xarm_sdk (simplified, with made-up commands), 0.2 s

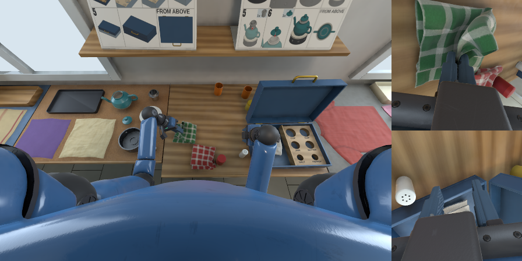R 406 -259 131, 42 0 -91, 91 0 42, 44. L 472 92 47, 0 -58 -81, -6 -81 58, 6. Base. Head 0 63. Camera 93 0 798, 45 0 -89, 0 -100 0
right.set_servo_cartesian([405.6, -259.1, 131.3, 155.1, 0.0, 89.9])
right.set_gripper_position(396)
left.set_servo_cartesian([472.0, 92.5, 47.1, 144.6, -2.4, -2.8])
left.set_gripper_position(56)
base.move(0.0, 0.0, 0.0)
head.move(0.1, 63.0)

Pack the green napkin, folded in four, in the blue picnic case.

right.set_servo_cartesian([405.6, -259.2, 131.2, 155.1, 0.0, 89.9])
left.set_servo_cartesian([472.2, 97.8, 36.6, 142.6, -2.5, -3.3])
left.set_gripper_position(59)
base.move(0.1, -0.1, 0.0)
